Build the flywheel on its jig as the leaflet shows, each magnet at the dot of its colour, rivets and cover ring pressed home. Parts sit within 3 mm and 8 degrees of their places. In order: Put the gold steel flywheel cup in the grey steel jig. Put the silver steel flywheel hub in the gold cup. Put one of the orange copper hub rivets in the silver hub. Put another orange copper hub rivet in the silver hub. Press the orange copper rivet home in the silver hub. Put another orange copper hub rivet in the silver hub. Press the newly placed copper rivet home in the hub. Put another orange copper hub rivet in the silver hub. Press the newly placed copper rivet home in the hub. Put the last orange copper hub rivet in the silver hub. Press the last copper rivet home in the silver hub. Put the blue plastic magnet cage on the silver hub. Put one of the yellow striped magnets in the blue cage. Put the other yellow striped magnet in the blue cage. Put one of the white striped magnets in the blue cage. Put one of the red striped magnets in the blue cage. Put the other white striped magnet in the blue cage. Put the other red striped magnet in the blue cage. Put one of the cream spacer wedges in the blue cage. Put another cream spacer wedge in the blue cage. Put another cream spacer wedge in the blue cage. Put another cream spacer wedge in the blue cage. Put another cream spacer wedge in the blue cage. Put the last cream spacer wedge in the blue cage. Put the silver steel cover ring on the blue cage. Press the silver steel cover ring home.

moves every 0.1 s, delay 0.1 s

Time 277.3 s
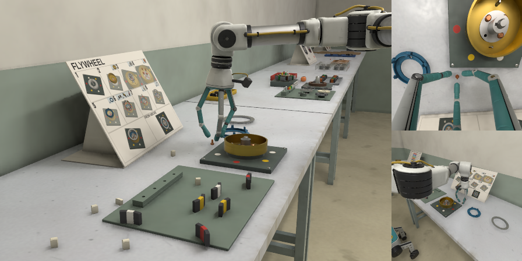C515 R514579545494600503419497441030t500479699i519511700m482511700e609501517

R494503500
R500504499
R501505498
R501506499
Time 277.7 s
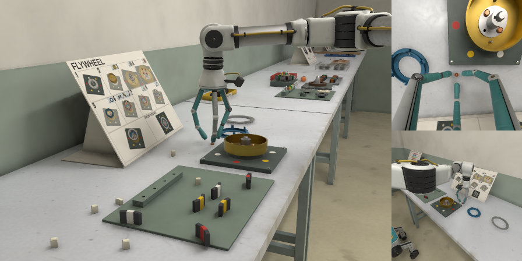C515 R512580545500600500419500441030t500479699i519511700m482511700e601501516

R501505499
R501503499
hold
hold
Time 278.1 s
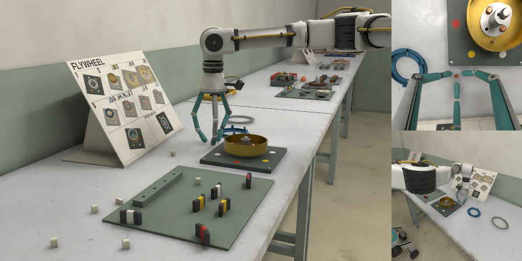C515 R512582545500600500419500441030t500479699i519511700m482511700e601502516

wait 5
R501499499
hold
hold
R501499498
Rt500502500i497499500m503498500
Rt500505500i496497500m505497500
Ri496497500m505497500
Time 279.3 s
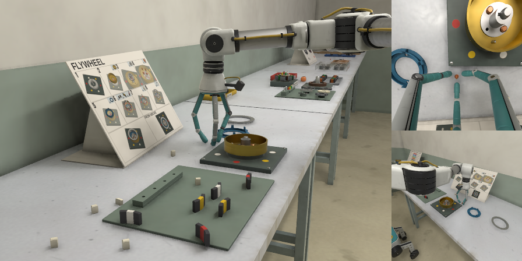C515 R512583545500600500419500441027t500480699i517510700m483510700e601502516

Rt500505500i496497500m505497500
Rt500505500i495498500m505497500
Rt500505500i495498500m505497500
Rt500505500i495498500m505497500
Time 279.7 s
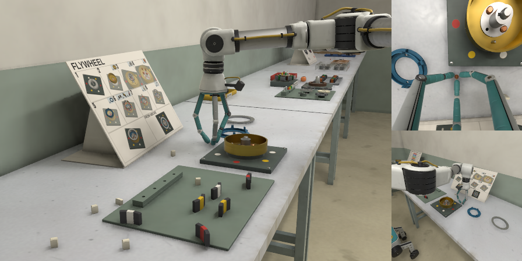C515 R512583545500600500419500441013t500487699i512507700m490506700e601502516

Rt500505500i496497500m505497500
Rt500505500i496497500m505497500
Rt500505500i496497500m504497500
Rt500502499i497498499m504497498
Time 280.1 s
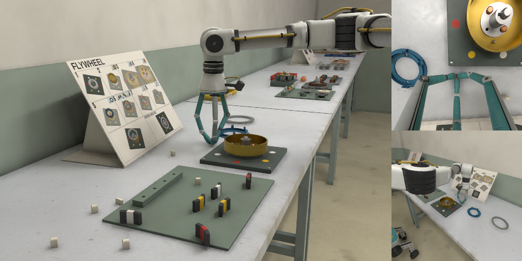C515 R512583545500600500419500441003t500492700i508504700m494504700e601502516

Rt500506497i492495496m509494495
Rt500507497i490495495m510494495
Ri491495496m509495496
hold
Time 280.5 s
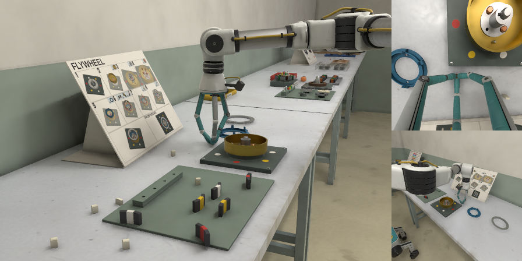C515 R512583545500600500419500441001t500492699i506504699m495503699e601502516

Ri492495497
hold
R501497499
R501495499
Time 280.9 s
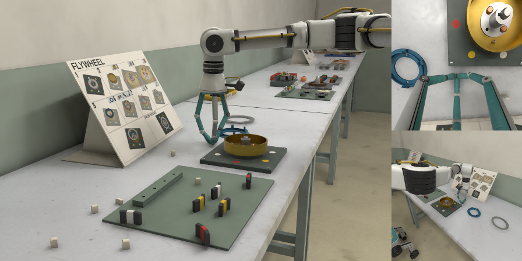C515 R512583545500600500419500441001t500492699i506504699m495503699e601502516

R501492499
R501491498
R501492498
hold
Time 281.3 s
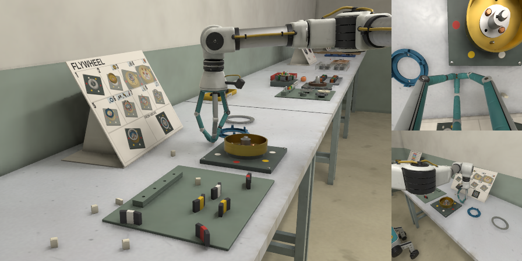C515 R512581545500600500419500441001t500492699i507504699m495503699e601502516

hold
hold
R496490493i492494496m508494496
R491484485
R482484471e485493498
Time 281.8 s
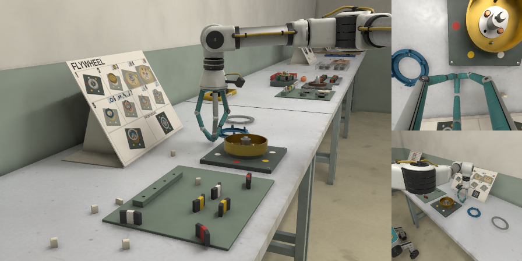C515 R512580545500600500419500441001t500492699i507504699m495503699e601502516

R474490458500500499500
R468497451
R466499448
R466499447
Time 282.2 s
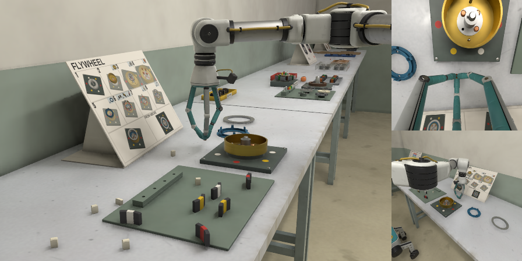C515 R504576534500600501419501441001t500492699i507504699m495503699e596499515

R467498446e470499492
R466498446
R466499446i493494497m507495497
R466499447
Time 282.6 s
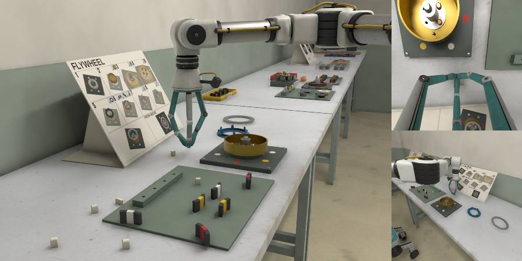C515 R493576516500600501419501441001t500492699i507504699m495503699e585499513

R467499450
R475503460e472501487
R483507473
R490509482
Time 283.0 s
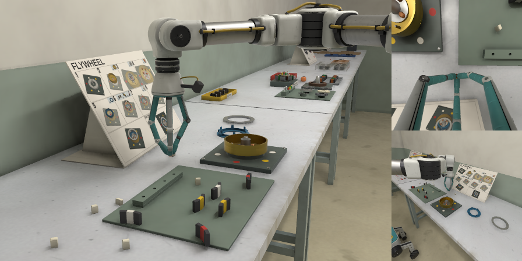C515 R482577499501600501419501441001t500492699i507504699m495503699e574500508

R493510487
R495509490
R497506494500500501500
R500504498
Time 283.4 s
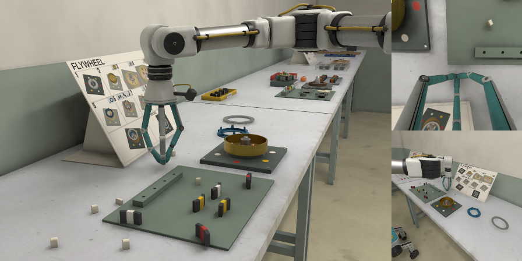C515 R479581494501600500419501441001t500492699i507504699m495503699e570501506

R501504499
R501503499
hold
hold
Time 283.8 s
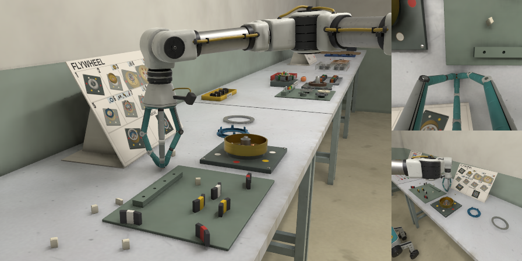C515 R478582494500600500419500441001t500492699i507504699m495503699e570502506

hold
Rt500504499i496497499m503497499
Rt500499500i500500501m500500501
Ri501500500m499500500
Rt500498500i501501499m499501499
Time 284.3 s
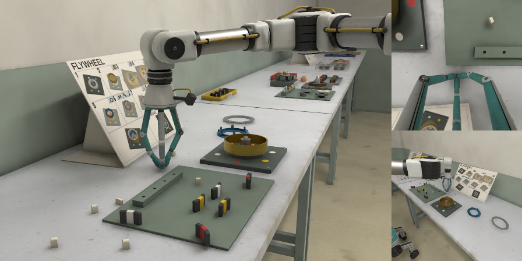C515 R478583494500600500419500441003t500492700i507504700m495503700e570502506

Rt500498500i502501499m498501499
Rt500497500i502501500
Rt500492500i507504500m492505500
Rt500490500i509506500m489506500
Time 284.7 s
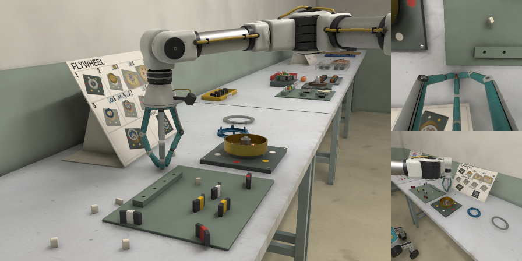C515 R478583494500600500419500441007t500489700i509505699m493504699e570502506

hold
hold
hold
hold
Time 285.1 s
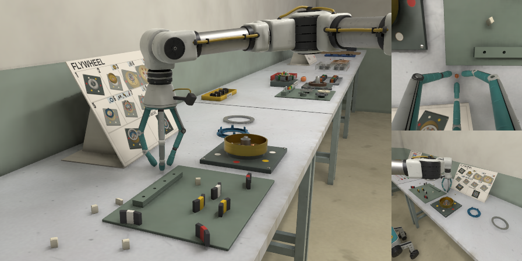C515 R478583494500600500419500441030t500479700i518511699m482510699e570502506

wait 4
R503497498
R505495497
R507493496
R507493496
R507495496
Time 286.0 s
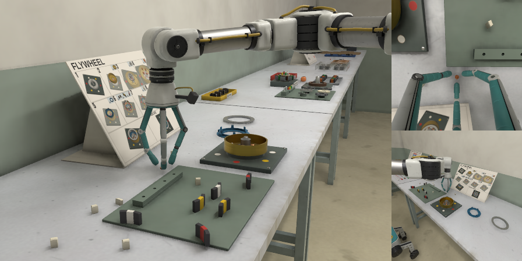C515 R480581493500600500419500441030t500479700i518511699m482510699e571502507

R506497496
R505498497
R505498497
R504498497
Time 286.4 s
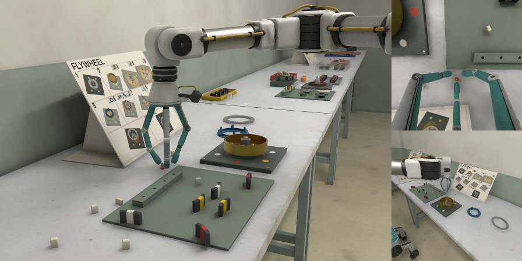C515 R482581492500600500419500441030t500479700i518511699m482510699e573501507

R504498497
R504498497
R505498497
R505498497
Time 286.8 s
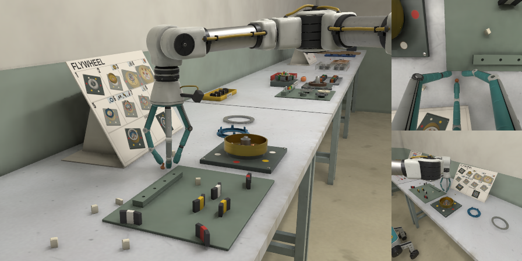C515 R483581492500600500419500441030t500479700i518511699m482510699e574501508

R505498497
R504498497
R504498497
R504499497
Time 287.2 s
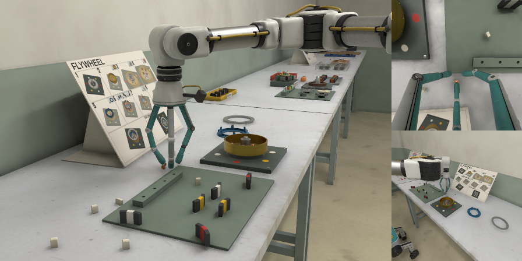C515 R484580491500600500419500441030t500479700i518511699m482510699e575501508

R505499497
R505500497
R505500497
R504500497
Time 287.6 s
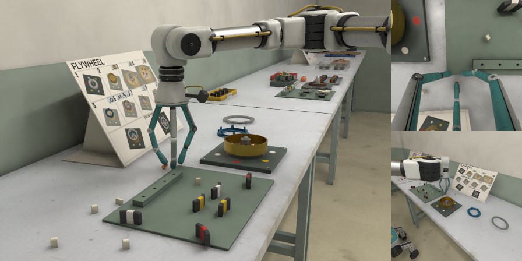C515 R486580491500600500419500441030t500479700i518511699m482510699e576501509

R504499497
R504499497
R504499497
R504500497
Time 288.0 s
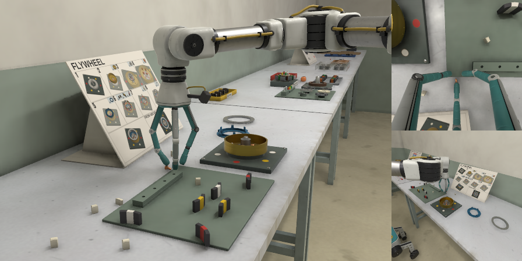C515 R487581490500600500419500441030t500479700i518511699m482510699e577501509

R503500497
hold
R502499498
hold
hold
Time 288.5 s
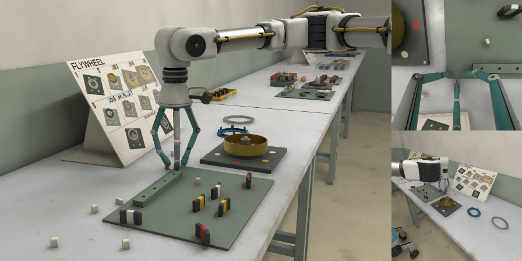C515 R488581490500600500419500441030t500479700i518511699m482510699e578502510

hold
R498497500500500499500
R496496501499500498500
R493496503499500497500
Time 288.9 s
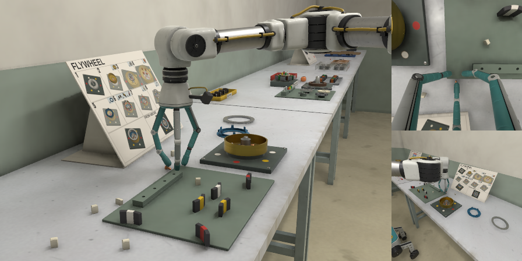C515 R488581490500600500419501441030t500479700i518511699m482510699e578502510

R491497503499500497500
R491498503499500497500
R491499503499500497500
R493501502e489499494
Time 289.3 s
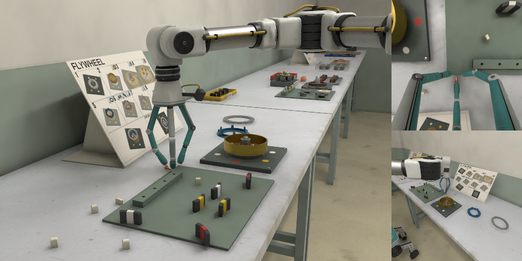C515 R485580491504600499419503441030t500479700i518511699m482510699e574501508

R496502501
R498503500
R500502500500500500500
R500502500
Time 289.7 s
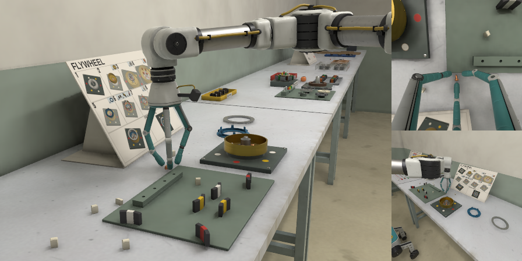C515 R483581492506600498419503441030t500479700i518511699m482510699e571501506

hold
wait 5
R501498498
R502498497
R503498497
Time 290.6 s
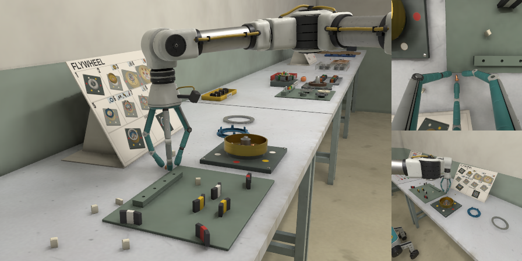C515 R483582492506600498419503441030t500479700i518511699m482510699e571501506

R504499497
R504499497
hold
R503499498
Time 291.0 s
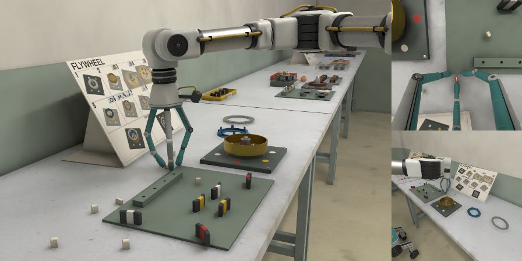C515 R484582492506600498419503441030t500479700i518511699m482510699e571501507

R503498498
R504498498
hold
R503499498
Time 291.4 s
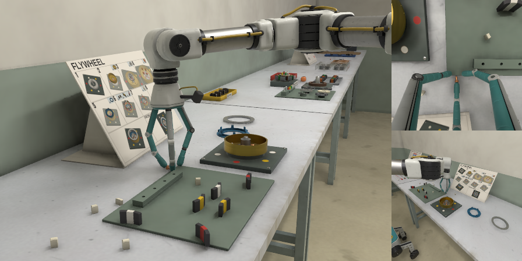C515 R485582491506600498419503441030t500479700i518511699m482511699e572501507

R503499498
hold
hold
hold
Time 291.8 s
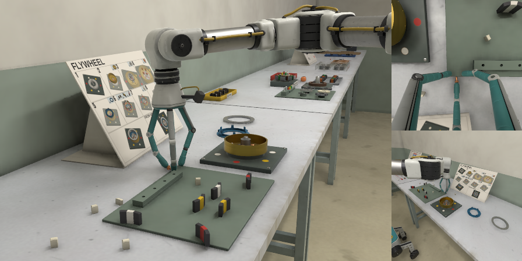C515 R486582491506600498419503441030t500479700i518511699m482511699e573501507

hold
hold
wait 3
R502498499
hold
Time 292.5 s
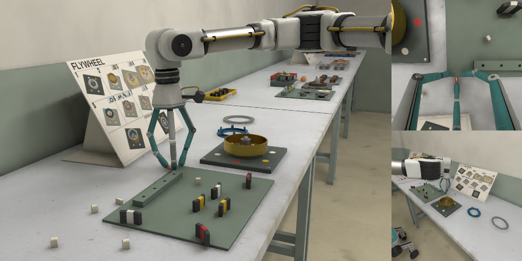C515 R486582491506600498419503441030t500479700i518511699m481511700e573501507

hold
R502498498
R502497498
hold
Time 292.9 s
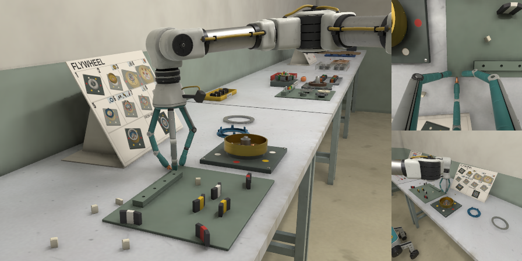C515 R486582491506600498419503441031t500479700i518511699m481511700e573501508

R502497498m502499500
R502497498
R503497498
hold
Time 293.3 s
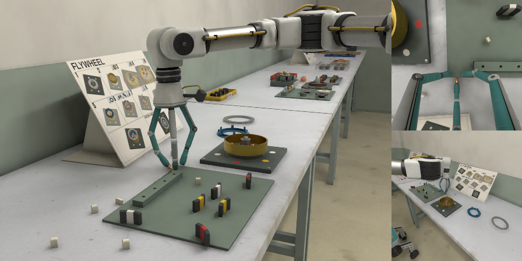C515 R487581491506600498419503441031t500479700i518511699m481511700e574501508

R502498498m502499499
hold
hold
Rm503498500
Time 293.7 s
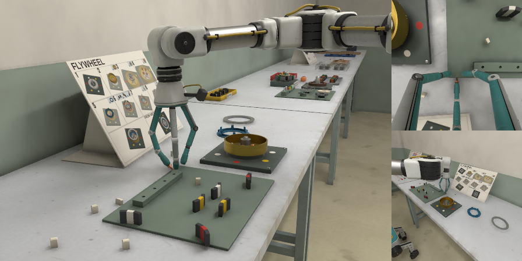C515 R487581491506600498419503441031t500479700i518511699m481511699e574501508

hold
hold
hold
Rm503498499
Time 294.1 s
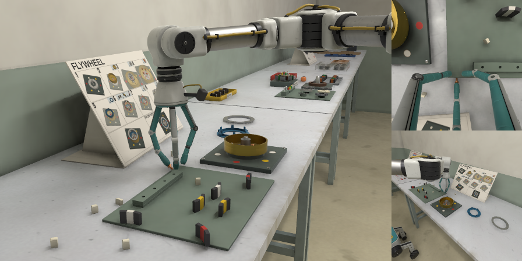C515 R487581491506600498419503441031t500479700i518511699m481511700e574501508

R502498498
R503497498
Rm504498499
R503498498
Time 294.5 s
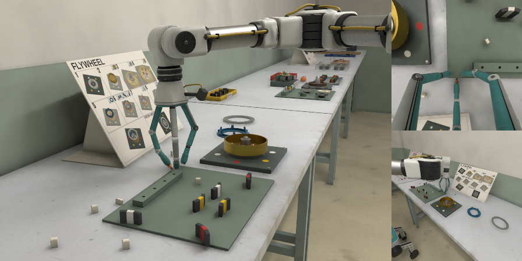C515 R487580491506600498419503441031t500479700i518511699m480511700e574501508

R503498498
hold
hold
hold
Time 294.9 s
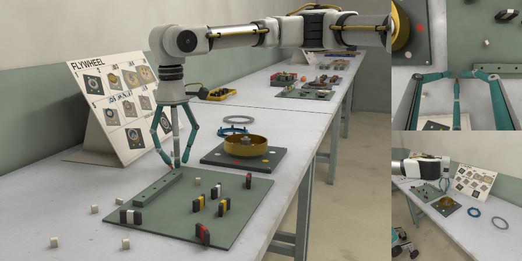C515 R488580490505600498419503441031t500479700i518511699m481511700e575501508

hold
Rm505498499
hold
hold
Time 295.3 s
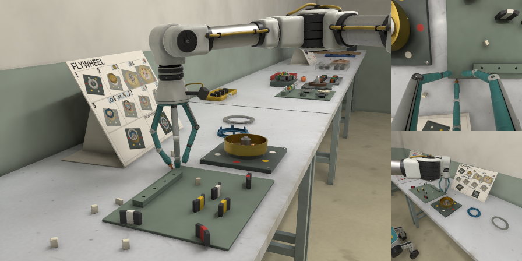C515 R488580490505600498419503441031t500479700i518511699m481511700e575501508

hold
R502499499
hold
R503499498
hold
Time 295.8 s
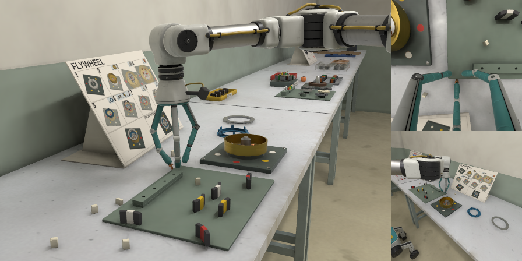C515 R488580490505600498419503441031t500479700i518511699m481511700e575501508

R503499498
hold
R502499498
Rm502499500
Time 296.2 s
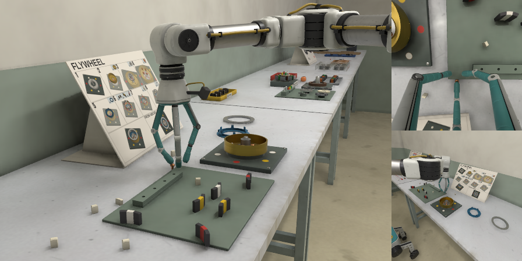C515 R489579490505600498419503441028t500479700i518511699m484509699e576500509

Rm501499500
R501499499
Rm499501501
Rm498501501
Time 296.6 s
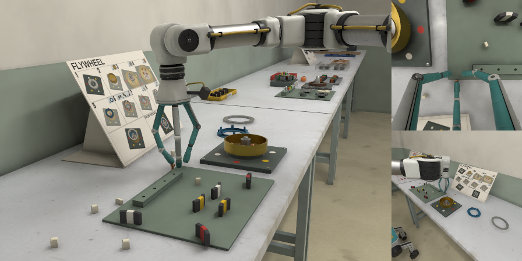C515 R489579490506600498419503441027t500479700i518511699m485509698e576500509

hold
Rm497501501
hold
Rm496502501
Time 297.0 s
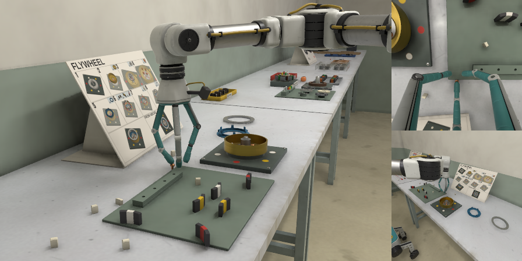C515 R489579490506600498419503441028t500479700i518511699m484510699e576500509

hold
Rm496502501
hold
hold
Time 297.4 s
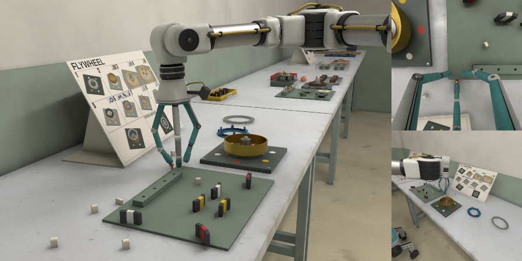C515 R489579490506600498419503441031t500479700i518511699m481511699e576500509

hold
Rm500499500
hold
Rm501499500
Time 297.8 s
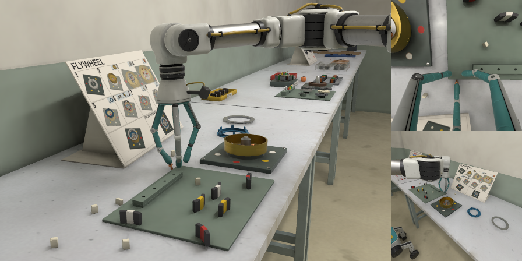C515 R489579490506600498419503441032t500479700i518511699m480512700e576500509

Rm501499500
R502500498m501498500
Rm502498500
R503500498
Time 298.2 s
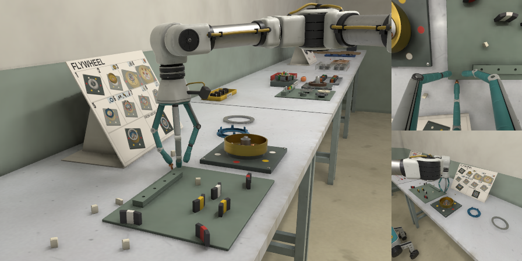C515 R489579490505600498419503441031t500479700i518511699m480511699e576500509

hold
hold
Rm499500501
hold
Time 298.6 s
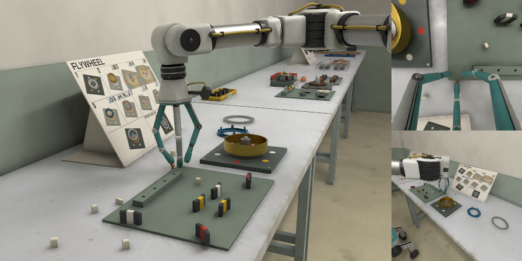C515 R489579490505600498419503441029t500479700i518511699m483510699e576500509

Rm498500501
hold
Rm498500501
hold
Rm497500501
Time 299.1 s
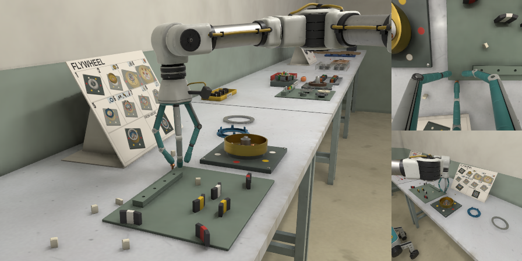C515 R490579490505600498419503441029t500479700i518511699m483510699e576500509

hold
Rm497501502
hold
hold
